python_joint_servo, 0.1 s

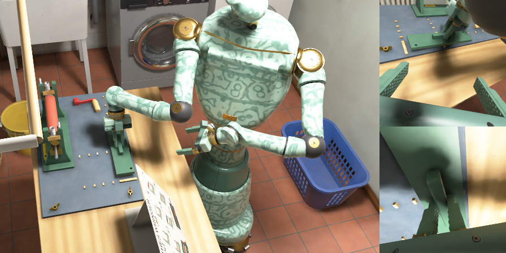R joints 62 -18 104 113 5 -122 -92, 331 -411 47, 33 21 -92, -54 84 0, 16. L joints 63 21 -91 109 70 -36 8, 330 -136 173, 0 -85 -53, -100 -1 1, 110. Torso joints 439. Base. Camera 1549 125 1532, -69 -14 -71, -29 95 9
right.servo_j([1.081, -0.312, 1.812, 1.980, 0.092, -2.126, -1.608])
right.gripper.move(0.016)
left.servo_j([1.097, 0.367, -1.586, 1.911, 1.224, -0.622, 0.138])
left.gripper.move(0.110)
torso.move(0.439)
base.move(0.000, 0.000, 0.000)

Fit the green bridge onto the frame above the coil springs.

right.servo_j([1.108, -0.316, 1.805, 2.012, 0.080, -2.157, -1.601])
right.gripper.move(0.000)
left.servo_j([1.097, 0.368, -1.586, 1.912, 1.224, -0.622, 0.138])
